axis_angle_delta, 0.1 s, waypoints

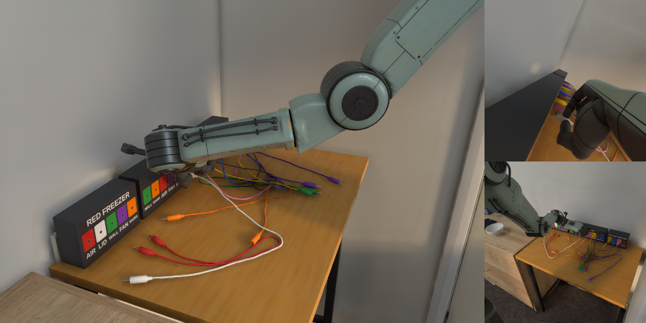R 670 75 45, 27 -34 -90, 4 -93 36, 0, tips 22 44 128, 25 67 131, 8 53 76, -14 51 67. Camera 131 798 494, 44 -80 -41, -88 -48 0

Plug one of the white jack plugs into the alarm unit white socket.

position: 0.5 0.0 0.0; rotation: 0.85 -0.52 0.01 0.2; gripper: 0.1; thumb: 0.2 1.0 -0.5; index: 0.1 -1.1 -0.6; middle: 0.0 0.0 0.0; ring: 0.0 0.0 0.0
